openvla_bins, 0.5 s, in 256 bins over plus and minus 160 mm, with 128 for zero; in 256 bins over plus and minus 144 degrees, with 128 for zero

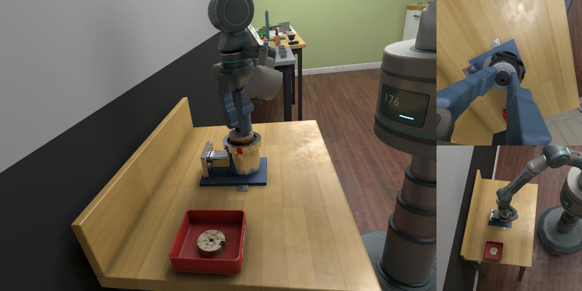R 60 -42 638, 15 88 45, 63 27 -73, 25. Base. Camera 389, -14 -88 -45

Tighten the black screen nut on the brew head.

118 130 128 136 178 154 0 128 128 128
